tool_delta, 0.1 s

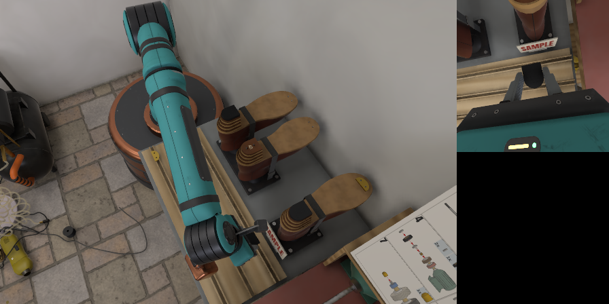R 48 826 216, 40 89 23, 50 0 -87, 40. Camera 1707, 0 86 50, 100 0 0

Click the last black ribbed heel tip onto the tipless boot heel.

R542458476499500501497
